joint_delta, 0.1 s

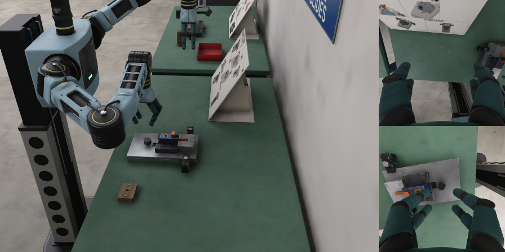R joints 75 49 -71 135 -91 102 97, 324 -133 143, 0 0 -100, -98 21 0, 40, tips 18 -28 131, 19 28 131, -19 28 131, -19 -28 131. L joints 121 43 -97 91 -68 103 -41, 477 200 311, 0 0 -100, 0 -100 0, 112, tips 19 66 131, 19 -66 131, -19 -66 131, -19 66 131. Torso joints 675. Base. Camera 511 -1253 847, -2 84 -55, 100 2 -1

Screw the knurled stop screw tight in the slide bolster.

done
